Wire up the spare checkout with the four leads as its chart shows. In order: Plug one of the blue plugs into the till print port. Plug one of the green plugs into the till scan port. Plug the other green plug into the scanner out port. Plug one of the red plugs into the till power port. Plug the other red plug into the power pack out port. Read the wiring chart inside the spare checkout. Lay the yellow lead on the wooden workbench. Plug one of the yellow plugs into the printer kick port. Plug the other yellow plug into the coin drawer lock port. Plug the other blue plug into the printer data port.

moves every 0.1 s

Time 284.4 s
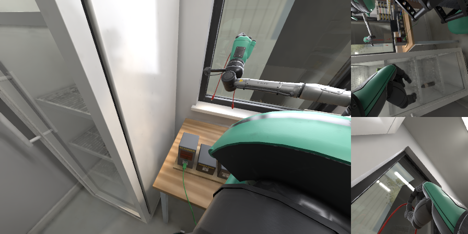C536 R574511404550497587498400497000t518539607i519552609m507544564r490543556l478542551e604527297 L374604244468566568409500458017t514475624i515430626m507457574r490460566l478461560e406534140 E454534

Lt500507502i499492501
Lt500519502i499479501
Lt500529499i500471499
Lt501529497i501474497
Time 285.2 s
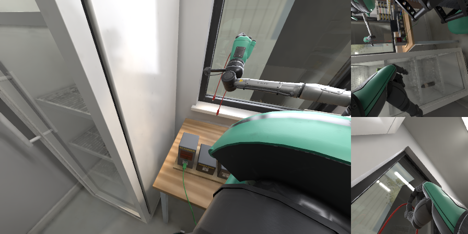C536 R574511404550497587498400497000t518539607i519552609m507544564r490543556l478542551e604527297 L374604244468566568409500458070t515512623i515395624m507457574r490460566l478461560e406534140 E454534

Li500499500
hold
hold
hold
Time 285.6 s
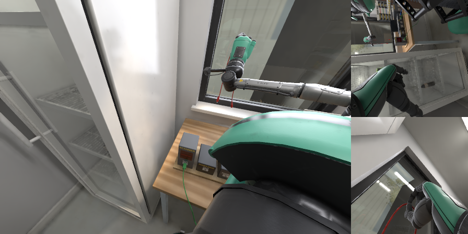C536 R574511404550497587498400497000t518539607i519552609m507544564r490543556l478542551e604527297 L374604244468566568409500458071t515512623i515394624m507457574r490460566l478461560e406534140 E454534

hold
hold
B499502500
B496507501
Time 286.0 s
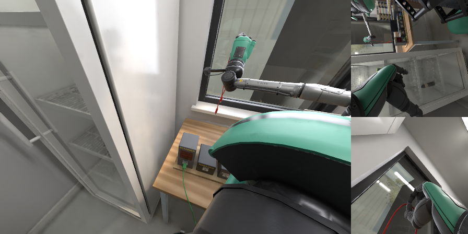C536 R574511404550497587498400497000t518539607i519552609m507544564r490543556l478542551e604527297 L374604244468566568409500458071t515512623i515394624m507457574r490460566l478461560e406534140 E454534

R500499499 B493513502
B491519503
B488524504
B485529505
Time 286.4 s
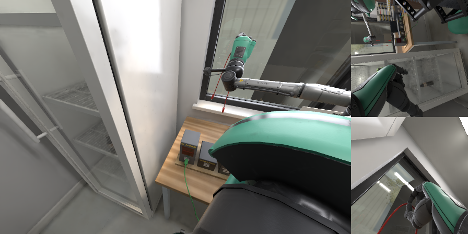C536 R574511404550497587498400497000t518539607i519552609m507544564r490543556l478542551e603527296 L374604244468566568409499458071t515512623i515394624m507457574r490460566l478461560e405534139 E454534

B483533505
B481538506
B479541506
B477544507
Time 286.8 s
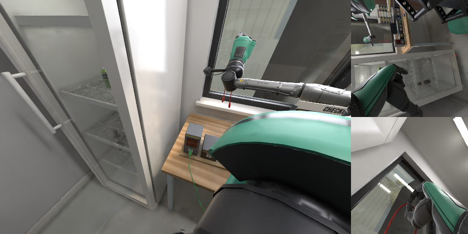C537 R574511404550497587498400497000t518539607i519552609m507544564r490543556l478542551e603527296 L374604244468566568409499458071t515512623i515394624m507457574r490460566l478461560e405534139 E454535

B476546507
B475549508
B475549508
B475549508
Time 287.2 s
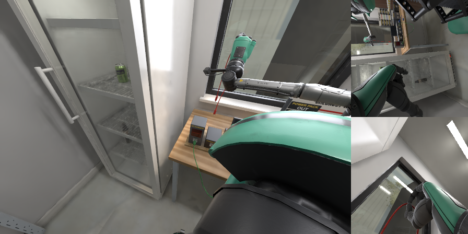C536 R574511404550497587498400497000t518539607i519552609m507544564r490543556l478542551e604527297 L374604244468566568409500458071t515512623i515394624m507457574r490460566l478461560e405534140 E454534

B475547507
B476546507
B477544507
B479542507
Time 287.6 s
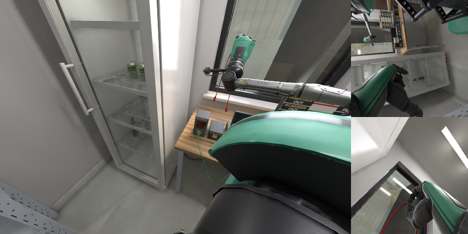C536 R574511404550497587498400497000t518539607i519552609m507544564r490543556l478542551e604527297 L374604244468566568409500458071t515512623i515394624m507457574r490460566l478461560e406534140 E454534

B481538506
B483534505
B485530504
B487525504
